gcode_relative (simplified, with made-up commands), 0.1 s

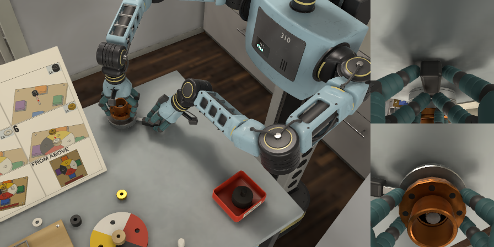R 538 -200 49, 0 0 -100, 82 -57 0, 59, tips 19 -38 131, 19 38 131, -19 38 131, -19 -38 131. L 463 -120 26, 42 -45 -79, 74 68 0, 22, tips 19 18 131, 19 -21 131, -19 -10 131, -19 8 131. Camera 796 586 945, -35 -54 -77, -85 52 2

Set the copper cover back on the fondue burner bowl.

T1 G91 G1 X0.8 Y0.3 Z-0.1 A-0.1 B0.0 C-11.7 S44.3
T2 G91 G1 X0.0 Y0.0 Z0.0 A0.0 B0.0 C0.0 S21.8
T2 M100 (middle) 0.0 1.5 0.0
